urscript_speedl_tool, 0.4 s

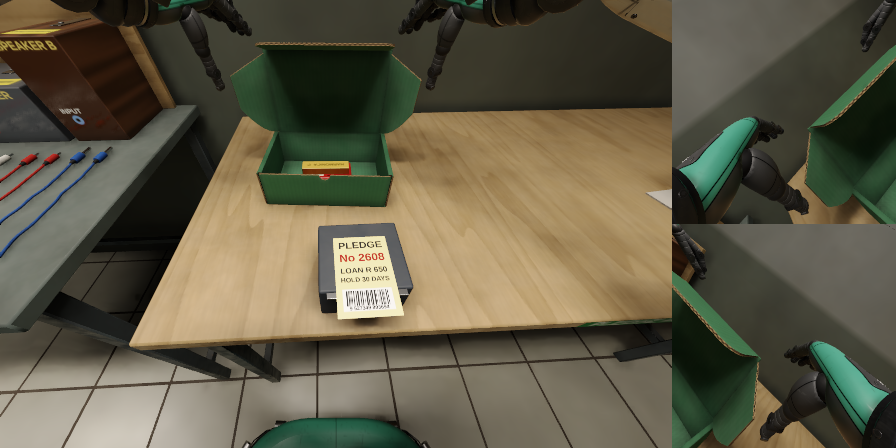R 150 107 500, -22 84 49, -34 -54 77, 96, tips 14 -14 122, 21 105 124, 4 106 125, -13 107 122, -28 102 103. L -191 109 500, 21 85 49, -34 53 -78, 96, tips 15 12 123, 21 -105 124, 4 -106 125, -12 -107 122, -28 -105 102. Base. Head 0 30. Camera 337, 0 76 65, 100 0 0

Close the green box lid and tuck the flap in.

speedl(in_tool([0.039, -0.001, 0.004, 0.00, 0.07, -0.11]), a=5) # right
rq_move(31) # right
set_thumb([0.002, 0.033, 0.008]) # right
set_index([0.000, -0.022, 0.005]) # right
set_middle([0.000, -0.012, 0.003]) # right
set_ring([0.000, -0.017, 0.000]) # right
set_little([0.000, -0.011, 0.007]) # right
speedl(in_tool([0.036, -0.046, 0.030, 0.01, 0.12, 0.20]), a=5) # left
rq_move(27) # left
set_thumb([0.000, -0.017, 0.003]) # left
set_index([0.000, 0.015, 0.001]) # left
set_middle([0.000, 0.012, 0.000]) # left
set_ring([0.000, 0.015, 0.000]) # left
set_little([0.000, 0.009, 0.005]) # left
set_base([0.000, 0.000, 0.000])
set_head([0.00, 0.00])
